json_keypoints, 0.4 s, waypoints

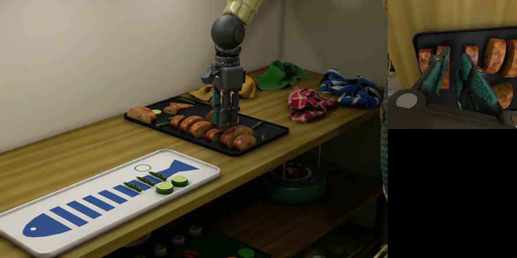R 572 -238 77, 1 1 -100, 61 -79 -1, 22. Base. Camera 353 1331 656, 18 -92 -36, -98 -19 0
{"arm": {"points": [571.0, -238.9, 197.1, 558.9, -221.1, 77.2, 584.4, -254.0, 77.0]}, "base": [0.0, 0.0, 0.000]}

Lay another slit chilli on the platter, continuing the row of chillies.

{"arm": {"points": [511.1, -355.7, 186.7, 492.4, -345.8, 66.7, 529.8, -364.1, 66.6]}}
